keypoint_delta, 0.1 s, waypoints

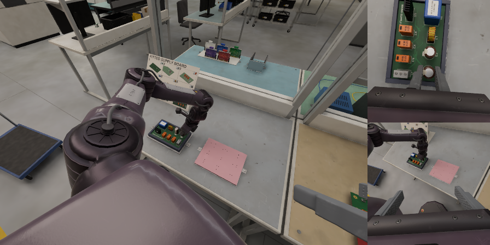R 209 210 57, -23 74 64, 97 22 9, 110. L -7 680 528, -35 91 20, 50 0 86, 24. Base. Camera 742, 0 75 66, 100 0 0

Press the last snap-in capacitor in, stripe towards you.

R500500500501500500501500500 L500501500489501481512501521
